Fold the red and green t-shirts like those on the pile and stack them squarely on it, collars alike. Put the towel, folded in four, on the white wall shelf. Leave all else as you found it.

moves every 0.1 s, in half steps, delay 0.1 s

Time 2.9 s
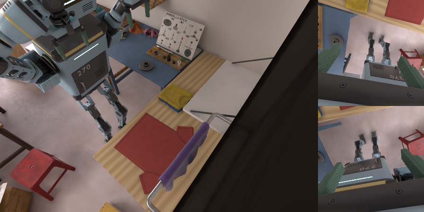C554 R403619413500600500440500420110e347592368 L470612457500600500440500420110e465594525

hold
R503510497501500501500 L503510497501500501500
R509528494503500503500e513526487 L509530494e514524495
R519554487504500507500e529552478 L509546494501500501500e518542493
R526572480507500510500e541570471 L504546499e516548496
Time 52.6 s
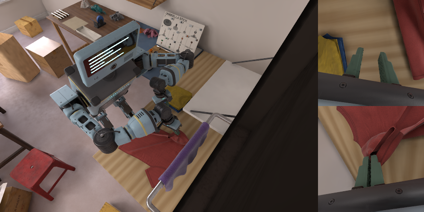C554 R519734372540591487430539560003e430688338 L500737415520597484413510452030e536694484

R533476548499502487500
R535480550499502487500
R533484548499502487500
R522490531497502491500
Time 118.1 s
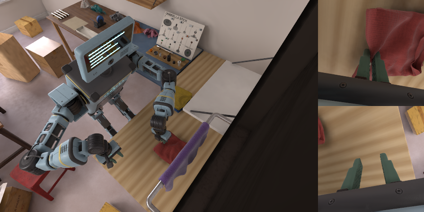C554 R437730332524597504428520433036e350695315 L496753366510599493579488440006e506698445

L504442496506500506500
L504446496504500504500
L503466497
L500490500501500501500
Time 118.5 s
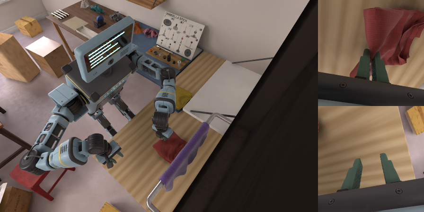C554 R437730332524597504428520433036e350695315 L497741365506600496580493440006e505692444

L500500500
hold
hold
hold
L499496501
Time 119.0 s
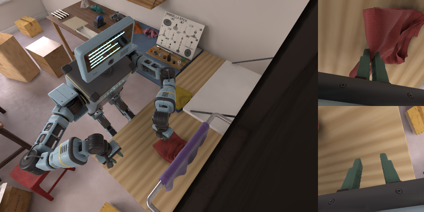C554 R437730332524597504428520433036e350695315 L497741365505600496580494440006e504692443

L494472506
L489446511500498500500
L484436515500498503500
L484440518
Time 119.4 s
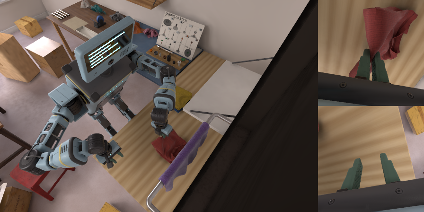C554 R437730332524597504428520433036e350695315 L495733366505600496580493440006e504688444

L484442521
L484446524501500501500
L484448530503500503500
L487452535503500503500
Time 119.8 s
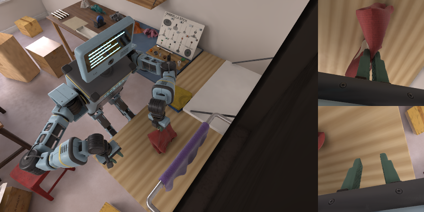C554 R437730332524597504428520433036e350695315 L491721371504600497580495440006e506682447

L488454542503500503500e512460533
L490456549503500506500e515456541
L491458554e516460545
L491464554503500503500e514462545
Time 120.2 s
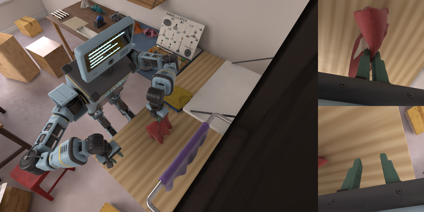C554 R437730332524597504428520433036e350695315 L489711381501600498580498440006e508675453

L494478534e505470528
L498494513
L500500500501500501500
hold
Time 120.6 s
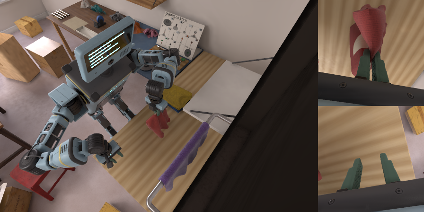C554 R437730332524597504428520433036e350696315 L488707387500600499580499440006e510669460

hold
hold
hold
hold
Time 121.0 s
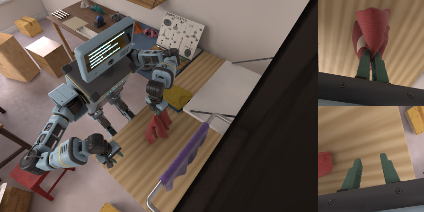C554 R437730332524597504428520433036e350696315 L488707387500600500580500440006e510669460

hold
hold
hold
hold
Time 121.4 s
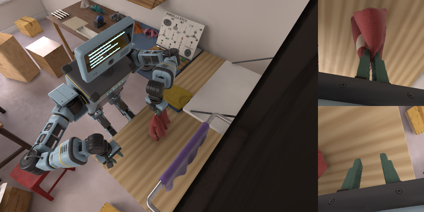C554 R437730332524597504428520433036e350696315 L488707387500600500580500440006e510669460

hold
hold
hold
hold
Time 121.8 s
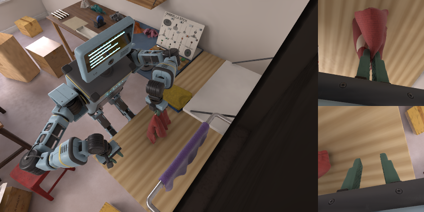C554 R437730332524597504428520433036e350696315 L488707387500600500580500440006e510669460

hold
hold
hold
hold
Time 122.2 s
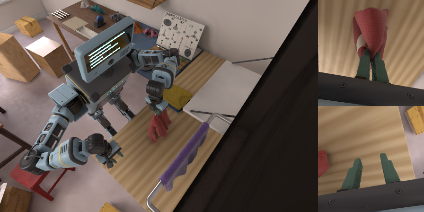C554 R437730332524597504428520433036e350696315 L488707387500600500580500440006e510669460

hold
hold
hold
hold
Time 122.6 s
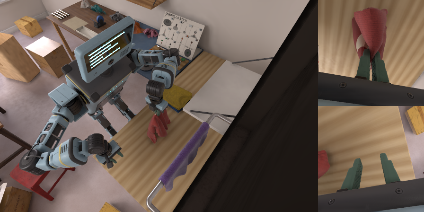C554 R437730332524597504428520433036e350696315 L488707387500600500580500440006e510669460

hold
hold
hold
hold
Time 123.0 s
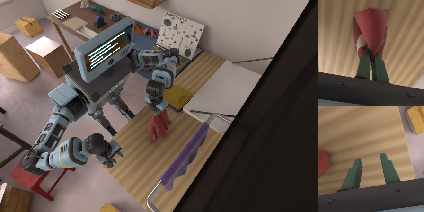C554 R437730332524597504428520433036e350696315 L488707387500600500580500440006e510669460

hold
hold
hold
hold
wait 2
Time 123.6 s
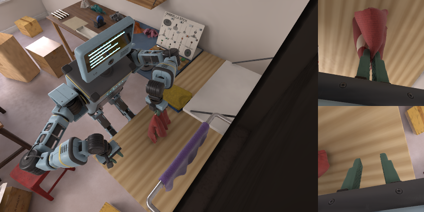C554 R437730332524597504428520433036e350696315 L488707387500600500580500440006e510669460

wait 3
L503498506500486500500
L506496511500474500500
L508496514500470500500
L510496513500470500500
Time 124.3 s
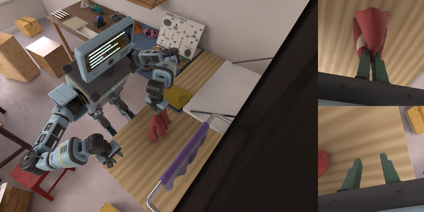C554 R437730332524597504428520433036e350696315 L488707388500600500585500448006e510669461

L508494511500470500500
L507494513500472500500
L507496513501472501500
L507496513501470501500
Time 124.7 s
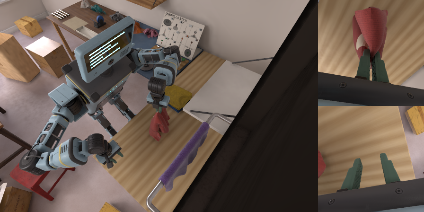C554 R437730332524597504428520433036e350696315 L490706391500600500595500468006e512667464

L507496513500470500500
L507496513500470500500
L508494511500470500500
L508494511500470500500
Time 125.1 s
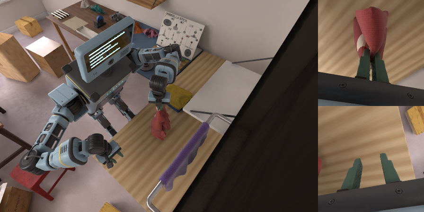C554 R437730332524597504428520433036e350696315 L492705394500600500600500490006e512666467

L507496513500470500500
L507496513500472500500
L507496513500472500490e501488516
L507496513500470500500
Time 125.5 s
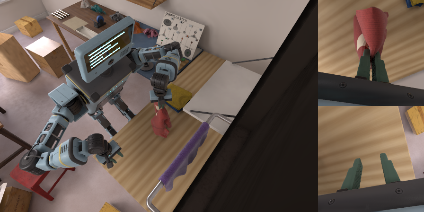C554 R437730332524597504428520433036e350696315 L493704396500600500599500513006e513665470

L508494514500470500500
L508496514500470500500
L508496511500470500500
L508496511501470501500
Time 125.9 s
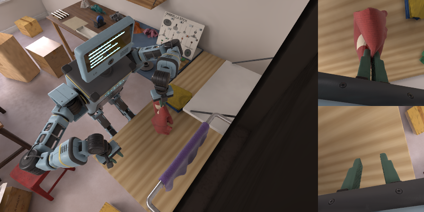C554 R437730332524597504428520433036e350695315 L495703399500600500594500534004e514663473

L507494513501470501500
L507494513500470500500
L507496513501470499500
L508496514501470499500
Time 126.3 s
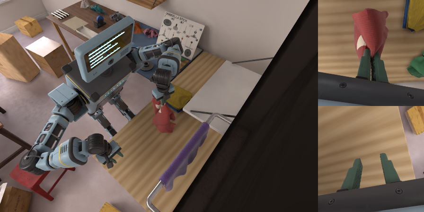C554 R437730332524597504428520433036e350695315 L497702402499600500584501555004e514662476

L508496514500470500500
L507496513500470500500
L507496513500470500500
L507494510500474500500e498490516
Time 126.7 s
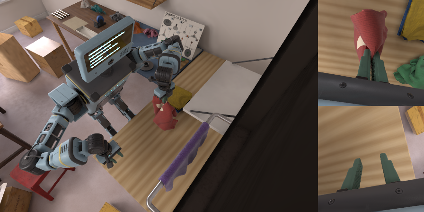C554 R437730332524597504428520433036e350695315 L498702405500600500569500572004e514661479

L504496507500484500500e497490508
hold
L500500500
hold
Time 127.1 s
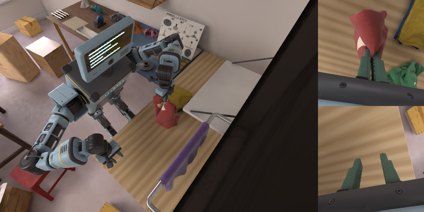C554 R437730332524597504428520433036e350695315 L499701407500600500560500580004e514660481

hold
hold
hold
hold
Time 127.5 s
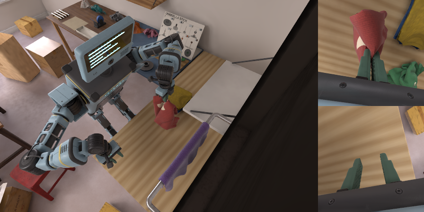C554 R437730332524597504428520433036e350695315 L499701406500600500560500580004e514660481

hold
hold
hold
hold
